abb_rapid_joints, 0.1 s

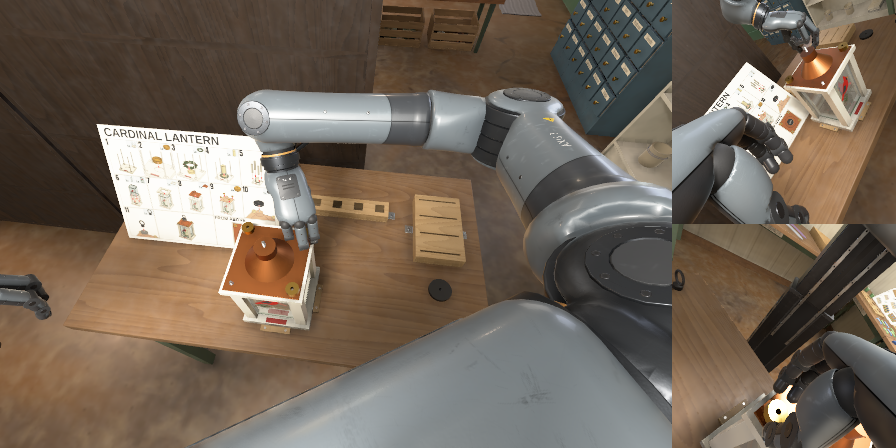R joints 58 46 -63 103 107 -100 -105, 433 -95 1075, 0 1 -100, -99 12 0, 30, tips 17 24 123, 26 70 125, 6 70 125, -13 41 66. L joints 94 124 -121 120 -47 46 104, 385 330 1167, -1 1 -100, -50 87 1, 45, tips 17 -16 123, 26 -77 125, 6 -77 125, -13 -40 66. Torso joints 852. Base. Head -23 57. Camera 115 -26 1593, 50 -21 -84, -39 -92 0
T_ROB_R: MoveAbsJ [58.3,45.7,-62.7,102.7,107.5,-100.3,-105.1], vmax, fine, tool0;
T_ROB_R: g_MoveTo 29.7;
T_ROB_R: Set_thumb [16.7,23.6,123.3];
T_ROB_R: Set_index [25.6,69.7,124.9];
T_ROB_R: Set_middle [5.6,69.9,124.6];
T_ROB_R: Set_ring [-13.1,40.5,66.2];
T_ROB_L: MoveAbsJ [93.6,123.8,-121.4,120.0,-46.8,45.6,104.3], vmax, fine, tool0;
T_ROB_L: g_MoveTo 44.5;
T_ROB_L: Set_thumb [16.9,-16.2,123.4];
T_ROB_L: Set_index [26.3,-77.2,124.8];
T_ROB_L: Set_middle [5.6,-77.2,124.8];
T_ROB_L: Set_ring [-13.1,-40.3,66.4];
Set_torso [852.5];
Set_base [0.0,0.0,0.0];
Set_head [-23.0,57.3];

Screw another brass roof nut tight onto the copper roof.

T_ROB_R: MoveAbsJ [59.7,44.3,-64.2,101.9,106.9,-102.9,-109.1], vmax, fine, tool0;
T_ROB_R: g_MoveTo 30.0;
T_ROB_R: Set_thumb [16.6,23.6,123.3];
T_ROB_R: Set_index [25.7,69.6,124.9];
T_ROB_R: Set_middle [5.6,70.4,124.6];
T_ROB_R: Set_ring [-13.4,41.1,66.0];
T_ROB_L: MoveAbsJ [93.6,123.8,-121.4,120.1,-46.8,45.6,104.4], vmax, fine, tool0;
T_ROB_L: Set_thumb [16.8,-16.3,123.4];
T_ROB_L: Set_index [26.8,-77.0,124.8];
T_ROB_L: Set_middle [5.6,-77.1,124.8];
T_ROB_L: Set_ring [-13.3,-40.2,66.2];
